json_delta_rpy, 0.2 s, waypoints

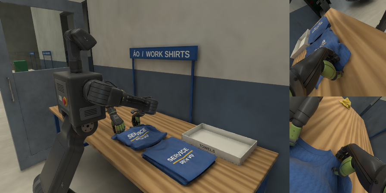R 480 123 18, 1 1 -100, 4 100 1, 39, tips 15 20 125, 21 74 125, 4 74 125, -13 74 121, -28 76 109. L 299 127 18, 1 -1 -100, -2 100 -1, 36, tips 15 -21 125, 21 -72 125, 4 -72 125, -13 -73 121, -28 -75 109. Base. Camera -290 -934 619, 61 75 -26, 77 -64 -3

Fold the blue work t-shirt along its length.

{"right": {"position": {"x": -0.1, "y": -0.1, "z": -3.2}, "rotation": {"roll": 0.2, "pitch": 0.0, "yaw": 0.0}, "grip": 0.32, "thumb": {"thumb_x": 0.0, "thumb_y": 6.0, "thumb_z": 0.0}, "index": {"index_x": 0.0, "index_y": -5.0, "index_z": 0.0}, "middle": {"middle_x": 0.0, "middle_y": -5.0, "middle_z": 0.0}, "ring": {"ring_x": 0.0, "ring_y": -5.0, "ring_z": 0.0}, "little": {"little_x": 0.0, "little_y": -6.0, "little_z": 0.0}}, "left": {"position": {"x": -0.3, "y": 1.0, "z": -3.8}, "rotation": {"roll": 0.5, "pitch": 0.2, "yaw": 0.0}, "grip": 0.31, "thumb": {"thumb_x": 0.0, "thumb_y": -6.0, "thumb_z": 0.0}, "index": {"index_x": 0.0, "index_y": 3.0, "index_z": 1.0}, "middle": {"middle_x": 0.0, "middle_y": 4.0, "middle_z": 1.0}, "ring": {"ring_x": 0.0, "ring_y": 5.0, "ring_z": 0.0}, "little": {"little_x": 0.0, "little_y": 5.0, "little_z": 0.0}}, "base": {"forward": -0.1, "left": -0.2, "turn_left": 0.0}}
